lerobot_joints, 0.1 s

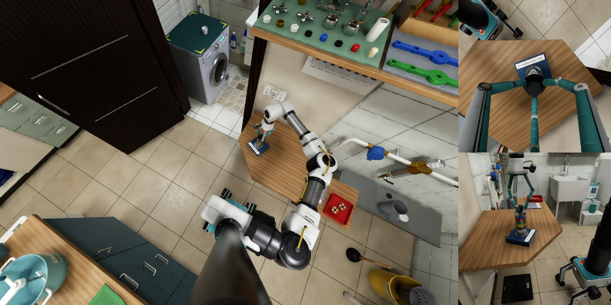R joints 79 10 -87 64 -101 86 -140, 588 64 962, 1 0 -100, 97 24 1, 42, tips 0 -28 199, 23 13 199, -24 14 199. Torso joints 464. Base. Camera 29 23 1963, 31 18 -93, 48 -88 0
{"j1.pos": 79.4, "j2.pos": 10.3, "j3.pos": -86.7, "j4.pos": 63.9, "j5.pos": -100.7, "j6.pos": 86.3, "j7.pos": -140.3, "grip.pos": 24, "thumb_x.pos": 0.0, "thumb_y.pos": -27.8, "thumb_z.pos": 199.2, "index_x.pos": 23.4, "index_y.pos": 13.4, "index_z.pos": 198.9, "middle_x.pos": -24.0, "middle_y.pos": 13.6, "middle_z.pos": 199.3, "t1.pos": 463.9, "forward.pos": 0.0, "left.pos": 0.0, "turn_left.pos": 0.0}

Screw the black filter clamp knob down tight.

{"j1.pos": 79.4, "j2.pos": 10.3, "j3.pos": -86.8, "j4.pos": 64.0, "j5.pos": -100.7, "j6.pos": 86.4, "j7.pos": -140.4, "grip.pos": 23, "thumb_x.pos": 0.0, "thumb_y.pos": -25.8, "thumb_z.pos": 199.1, "index_x.pos": 21.9, "index_y.pos": 12.5, "index_z.pos": 198.9, "middle_x.pos": -22.1, "middle_y.pos": 12.6, "middle_z.pos": 199.2, "t1.pos": 463.9, "forward.pos": 0.0, "left.pos": 0.0, "turn_left.pos": 0.0}
